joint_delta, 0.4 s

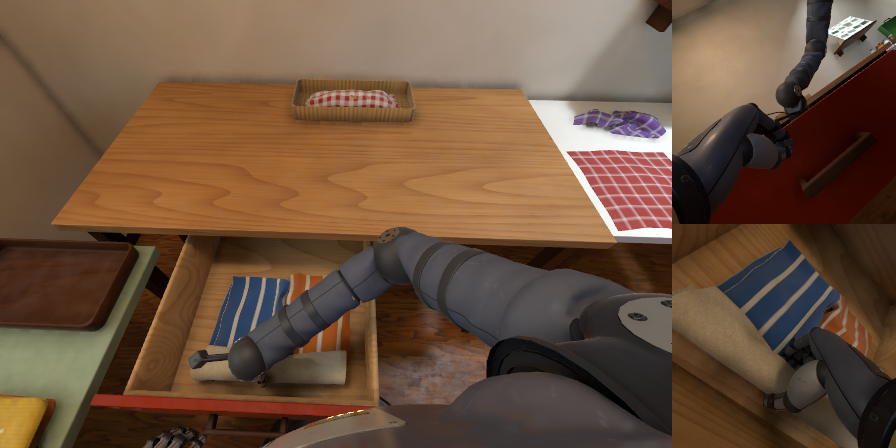R joints 50 -1 -113 85 33 -78 121, 302 92 649, -33 9 -94, 91 -23 -35, 47, tips 17 3 124, 21 65 126, 4 64 126, -13 62 122, -28 86 109. L joints 22 70 -122 107 -122 -76 145, 181 209 782, 56 -55 -61, -43 43 -79, 0, tips 15 -43 124, 21 -53 125, 4 -51 125, -12 -51 121, -27 -53 109. Torso joints 704. Base. Head -18 54. Camera 120 -22 1405, 56 -18 -81, -31 -95 0

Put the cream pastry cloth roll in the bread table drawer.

R497499500493498505498485t499529497i499487496m500493497r501498499l500499500 Lt501496499i500503499m500501500r500500500l500500500 B500500500
